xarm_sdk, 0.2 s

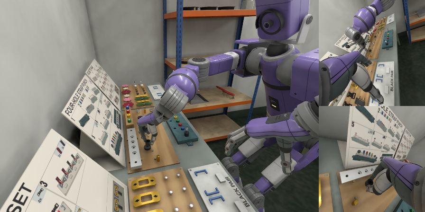R 642 45 74, 0 -1 -100, 66 -75 1, 8, tips 15 30 124, 16 61 125, 6 44 67, -10 41 58. L 411 315 186, 0 -1 -100, -59 81 -1, 96, tips 15 12 123, 21 -106 124, 4 -106 125, -13 -107 122. Base. Camera 696 554 478, -18 -88 -45, -98 21 -3
right.set_servo_cartesian([642.1, 45.5, 73.7, 179.5, 0.2, 41.5])
right.set_gripper_position(69)
right.move_thumb(15.2, 29.9, 124.1)
right.move_index(15.9, 61.0, 125.5)
right.move_middle(6.3, 44.5, 67.1)
right.move_ring(-10.0, 41.3, 58.5)
left.set_servo_cartesian([411.2, 315.2, 185.6, -179.5, -0.1, -143.9])
left.set_gripper_position(850)
left.move_thumb(15.0, 12.0, 123.1)
left.move_index(21.1, -105.7, 124.2)
left.move_middle(4.0, -106.2, 125.3)
left.move_ring(-12.6, -106.9, 121.5)
base.move(0.0, 0.0, 0.0)

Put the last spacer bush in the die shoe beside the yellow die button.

right.set_servo_cartesian([621.1, 10.6, 89.7, 179.5, 0.2, 45.0])
right.set_gripper_position(0)
right.move_thumb(15.8, 40.9, 121.3)
right.move_index(17.4, 50.0, 122.1)
right.move_middle(6.3, 44.4, 64.9)
right.move_ring(-9.9, 41.7, 56.4)
left.set_servo_cartesian([411.3, 314.8, 185.6, -179.6, -0.1, -143.9])
